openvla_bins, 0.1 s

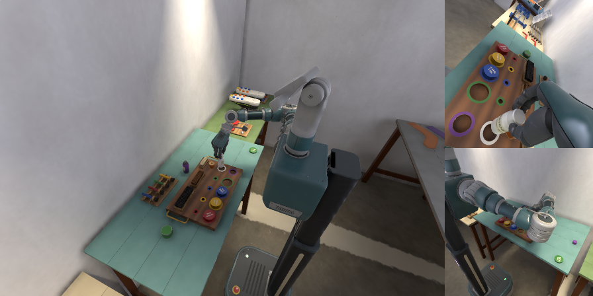R -7 39 1201, -5 76 64, -54 52 -66, 21, tips 15 30 124, 24 65 125, 6 66 125, -10 43 56, -22 42 51. Base. Camera 1754, 3 -76 -64

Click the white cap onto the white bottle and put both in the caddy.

128 127 129 128 128 128 15 128 128 128 128 128 128 128 128 128 128 128 128 128 128 128 128 128 128
